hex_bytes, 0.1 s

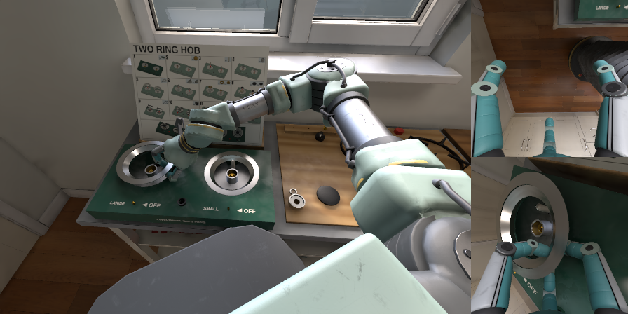R -209 485 382, -61 78 11, 77 62 -15, 0, tips 0 -8 131, 5 3 130, -6 3 130. L -502 274 119, 0 100 0, 90 0 43, 142, tips 0 82 147, 71 -41 147, -71 -41 147. Base. Head -25 49. Camera 560, 0 75 66, 100 0 0

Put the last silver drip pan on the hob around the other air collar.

80181080B7A780D80AEA9800800800800800800800800800800800800800800800000800800800800800800800800800800800800800800
